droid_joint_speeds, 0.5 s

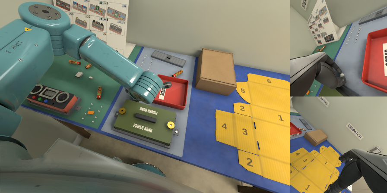R joints -8 74 76 126 94 -111 22, 314 -453 313, 0 0 -100, 100 0 0, 96, tips 15 -12 123, 21 106 124, 4 106 125. L joints 99 24 -113 123 61 -105 157, 418 156 18, 1 0 -100, -57 -82 -1, 9, tips 15 -30 125, 15 -64 126, 7 -44 74. Torso joints 252. Base. Head 18 57. Camera 157 22 471, 52 17 -84, 31 -95 0

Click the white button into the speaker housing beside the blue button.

[0.00, 0.00, 0.00, 0.00, 0.00, 0.00, 0.00, 0.00, 0.000, 0.000, 0.000, 0.000, 0.000, 0.000, 0.000, 0.000, 0.000, -0.01, 0.00, -0.01, 0.00, -0.01, 0.01, 0.00, 1.00, 0.000, -0.013, 0.000, 0.002, 0.013, 0.000, 0.000, 0.000, 0.000, 0.000, 0.000, 0.000, 0.000, 0.00, 0.00]
